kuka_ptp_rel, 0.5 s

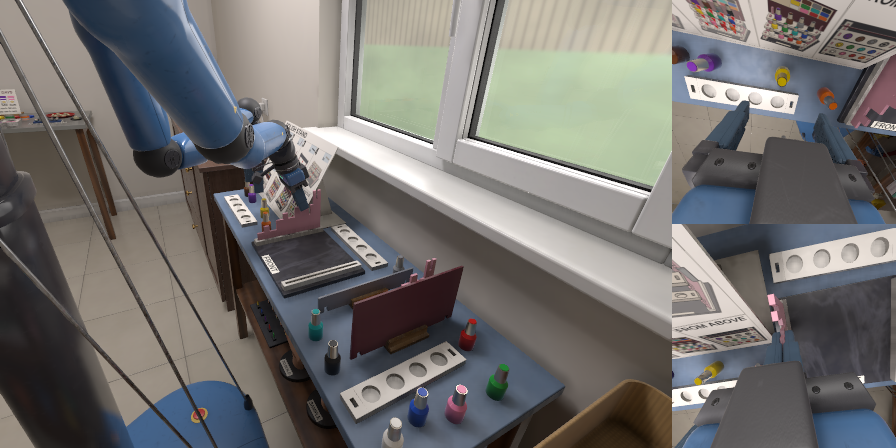R joints -56 37 47 -17 -73 59, 470 248 113, 33 0 -94, 0 -100 0, 6. L joints 35 2 105 0 -107 -35, 379 425 131, 0 0 -100, 0 -100 0, 94. Torso joints 737. Base. Camera 112 -607 535, 43 78 -46, 88 -47 3

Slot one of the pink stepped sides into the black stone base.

R: PTP_REL {A1 -0.03, A2 0.33, A3 -1.19, A4 -0.16, A5 0.82, A6 0.29}
R: GRIP(27.6)
L: PTP_REL {A1 0.02, A2 0.06, A3 -0.09, A4 0.01, A5 0.01, A6 -0.02}
